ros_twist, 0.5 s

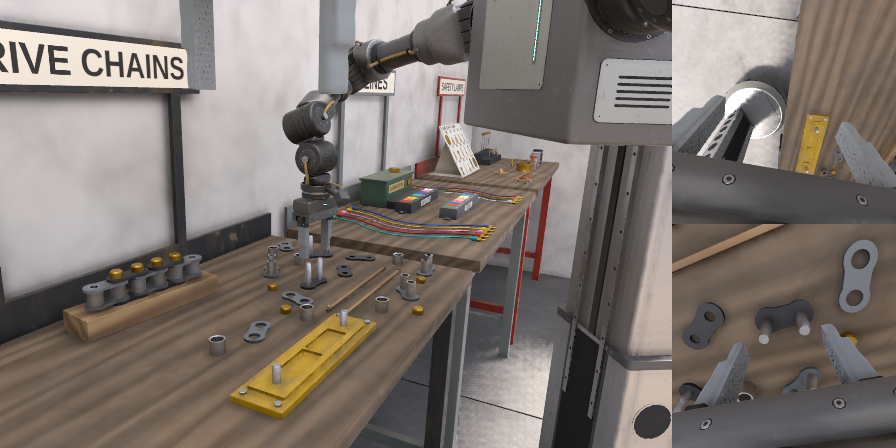R 384 -372 87, 0 0 -100, 64 77 0, 72. L 481 380 449, -1 0 -100, 77 -64 0, 110. Base. Camera 470 760 440, -11 -96 -25, -99 11 3

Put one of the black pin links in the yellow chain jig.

right_twist: {linear: {x: 0.001, y: -0.002, z: -0.075}, angular: {x: 0.00, y: 0.00, z: 0.02}}
right_gripper: {position: 0.072}
left_twist: {linear: {x: 0.000, y: 0.000, z: 0.000}, angular: {x: 0.00, y: 0.00, z: 0.00}}
left_gripper: {position: 0.110}
cmd_vel: {linear: {x: 0.000, y: 0.000}, angular: {z: 0.000}}
